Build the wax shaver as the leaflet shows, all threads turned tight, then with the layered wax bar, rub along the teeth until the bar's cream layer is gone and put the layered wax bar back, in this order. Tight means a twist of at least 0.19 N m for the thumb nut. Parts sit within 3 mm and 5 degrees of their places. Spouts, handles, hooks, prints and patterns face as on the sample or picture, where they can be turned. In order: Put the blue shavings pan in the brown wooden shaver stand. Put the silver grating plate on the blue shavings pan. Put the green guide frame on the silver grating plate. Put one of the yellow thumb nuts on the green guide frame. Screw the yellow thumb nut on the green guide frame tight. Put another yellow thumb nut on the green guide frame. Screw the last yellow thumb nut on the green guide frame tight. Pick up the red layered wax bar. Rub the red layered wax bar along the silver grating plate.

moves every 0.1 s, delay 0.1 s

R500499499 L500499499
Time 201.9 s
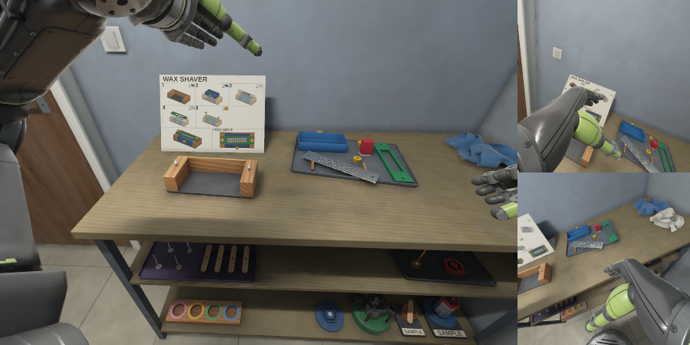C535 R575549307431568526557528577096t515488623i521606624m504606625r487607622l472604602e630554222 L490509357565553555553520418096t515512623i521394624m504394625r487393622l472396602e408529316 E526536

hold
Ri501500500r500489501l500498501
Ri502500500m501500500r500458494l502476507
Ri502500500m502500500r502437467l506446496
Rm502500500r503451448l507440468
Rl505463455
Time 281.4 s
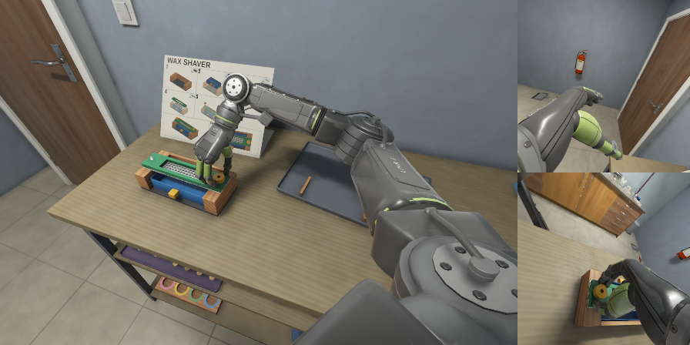C543 R471605357500600499432500426033t515523625i524571625m506571626r490541565l479539559e549567344 L384506284484553583598520507096t515512623i521394624m504394625r487393622l472396602e379526192 E465543

R525498476
R528498483
R515499501
R491499520e481496504
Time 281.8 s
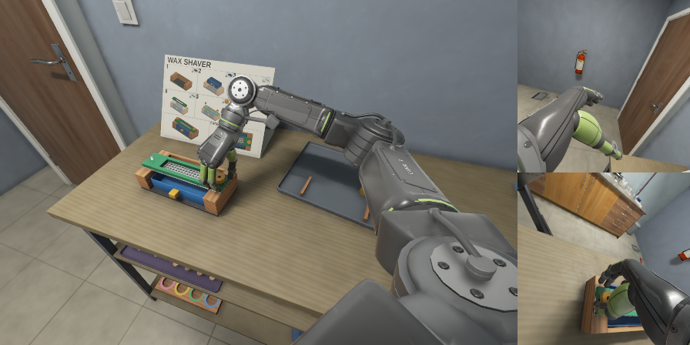C543 R477604352500600499432500426034t514522625i524571625m506571626r490541565l479539559e557567342 L384506283484553583598520506096t515512623i521394624m504394625r487393622l472396602e379526192 E465543

R472500528e461495506
R473499517e467496504
R487499498e489499501
R511498479e520502498
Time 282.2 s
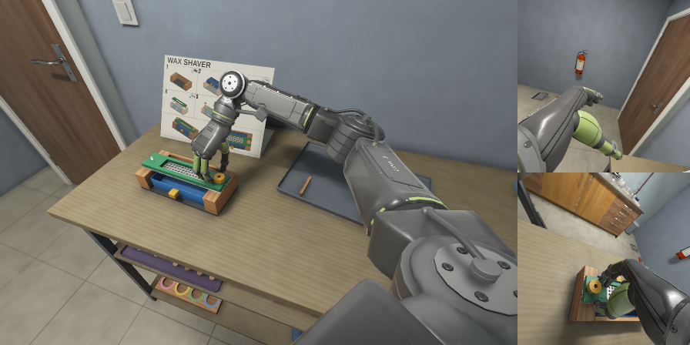C543 R469605360501600499432499426034t515523625i524572625m506571626r490541565l479539559e546566344 L383507284484553583598520507096t515512623i521394624m504394625r487393622l472396602e379526192 E465543

R528498471e538503495
R518499488
R498500509
R492501513
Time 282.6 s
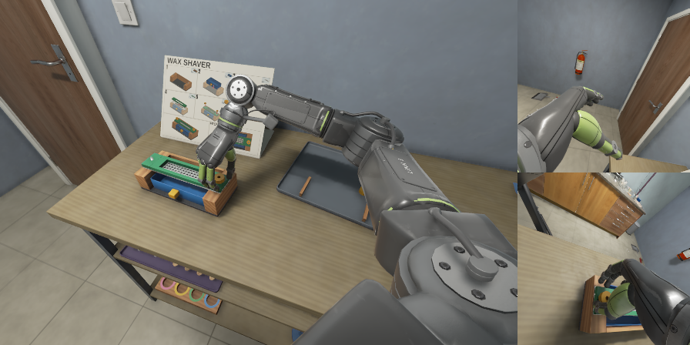C543 R475605353500600500432500426034t514522625i524571625m506571626r490541565l479539559e554567343 L384506283483553583598520506096t515512623i521394624m504394625r487393622l472396602e378526192 E465543

hold
R500499500
hold
hold
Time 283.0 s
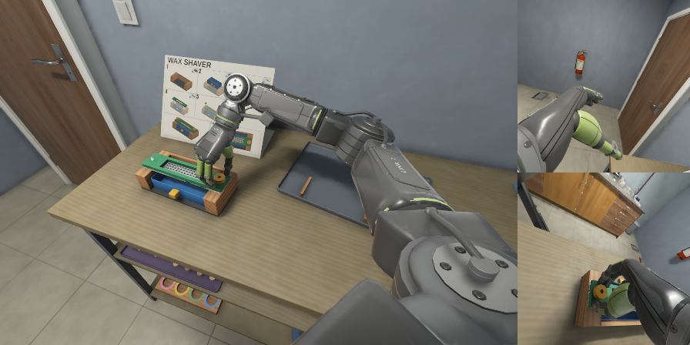C543 R473605356501600499432500426033t515523625i524571625m506571626r490541565l479539559e552567343 L384507284484553583598520506096t515512623i521394624m504394625r487393622l472396602e379526192 E465543

hold
Rt500506500i500495500m500494500
hold
Rt500506500i500495500m500494500
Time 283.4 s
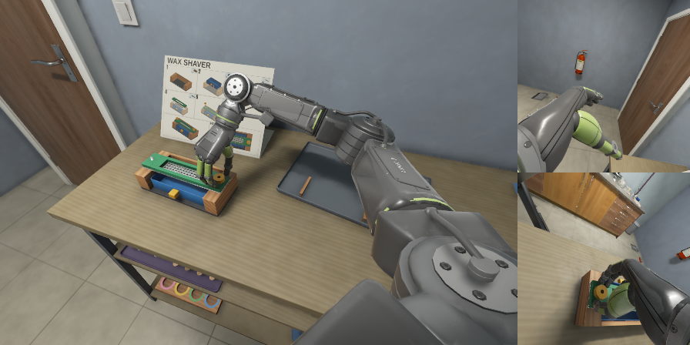C543 R473605356500600499432500426031t515524625i524570625m506569626r490541565l479539559e552567343 L384506283484553583598520507096t515512623i521394624m504394625r487393622l472396602e379526192 E465543

Rt500501500i500495500m500499500
Rt500502499i500499500m500498499
Rt501513496i499495498m500493497r500500499l500501499
Rt503524492i498490496m500488495r500500497l501501498
Rt503528490i498487496m499486494l501500497
Rr500500497l501500497
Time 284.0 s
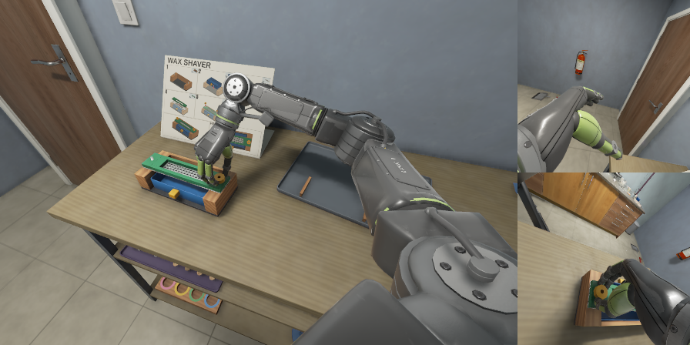C543 R473605356501600499432500426021t514529624i524565625m507565625r490541564l479539558e552567343 L384506283484553583598520506096t515512623i521394624m504394625r487393622l472396602e379526192 E465543

Rt504527490i498487496r500500497
R501499499500504500500t504528490m500486494r500500497l500500498
R501499499500512500500r500500497l500500498
R501498499500518500500t505530488i498486495l500501498
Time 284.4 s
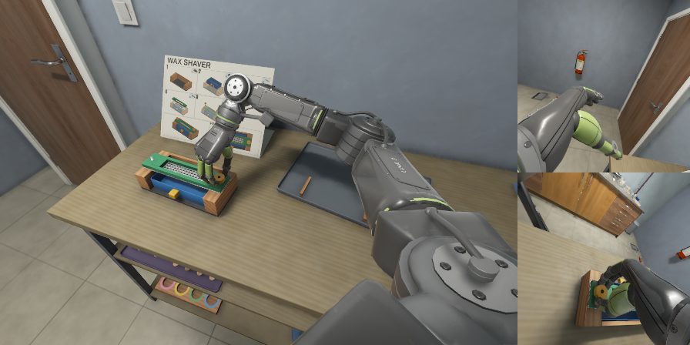C543 R473605356501600499431500428021t514529624i524565625m506564625r490541560l479539555e552567343 L384506283484553583598520506096t515512623i521394624m504394625r487393622l472396602e379526192 E465543

R501498499500519501500m499485493r500501497l500501498
R501499500500519501500t506530488l500501498
R501498500500520500500t507530488
R500498500500520500500r499501499l500501499
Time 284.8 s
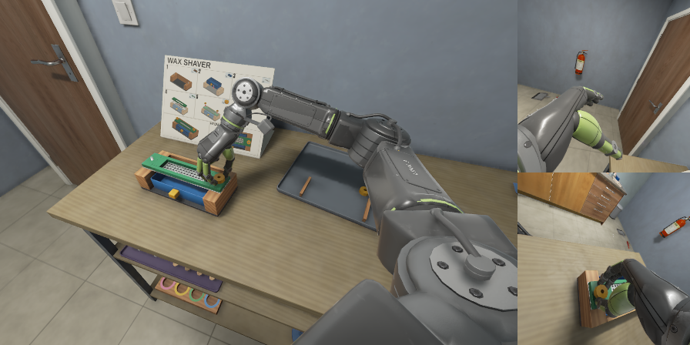C543 R473605356500600499414499449020t513530624i524565625m505565625r490541557l479540552e559567342 L384506283484553583598520506096t515512623i521394624m504394625r487393622l472396602e379526192 E465543

R500498500501520500500
R501498500501520500500e514494497
R501498500500520501500
R501498500500519501500
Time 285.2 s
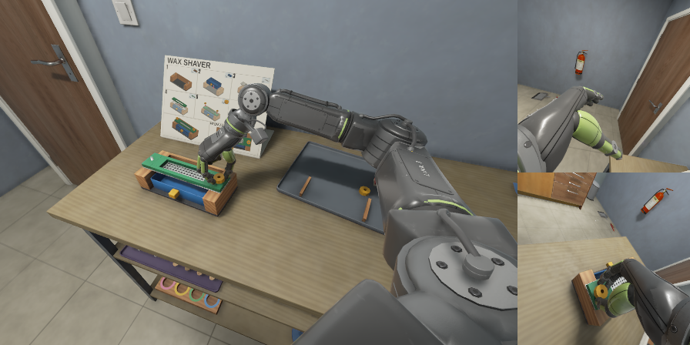C543 R473605356500600499403500477020t513530624i524565625m505565625r490542556l478541551e566566340 L384506284484553583598520507096t515512623i521394624m504394625r487393622l472396602e379526192 E465543

R501498500500520500500
R500498500500520500500
R500498500500520500500
R501498500500517500500t511530488i497486495r500501499
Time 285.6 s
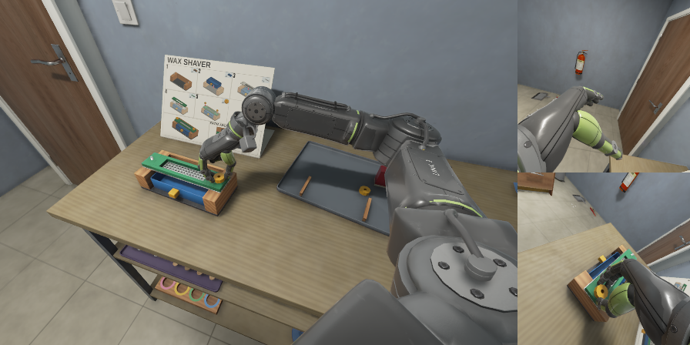C543 R473605356500600499400500505020t511530624i524564625m505565625r490542556l478541551e570565339 L384506284484553583598520507096t515512623i521394624m504394625r487393622l472396602e379526192 E465543

R501498501500512500500
R501498501501509500500
R501498502501507500500
R501498502500507500500
